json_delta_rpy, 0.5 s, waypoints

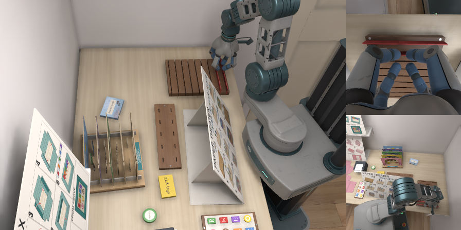R 68 -436 886, -1 -3 -100, 89 45 -2, 22, tips 0 -21 158, 20 0 158, 0 20 157, -20 0 158. Base. Camera 776 471 2017, -29 -52 -80, -91 40 7

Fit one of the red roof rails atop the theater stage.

{"arm": {"position": {"x": -20.2, "y": 7.8, "z": -40.9}, "rotation": {"roll": -0.5, "pitch": 0.2, "yaw": -0.1}, "grip": 0.10, "thumb": {"thumb_x": 0.0, "thumb_y": 6.0, "thumb_z": 0.0}, "index": {"index_x": -5.0, "index_y": 0.0, "index_z": 0.0}, "middle": {"middle_x": 0.0, "middle_y": -5.0, "middle_z": 0.0}, "ring": {"ring_x": 5.0, "ring_y": 0.0, "ring_z": 0.0}}, "base": {"forward": 0.1, "left": 0.0, "turn_left": 0.0}}
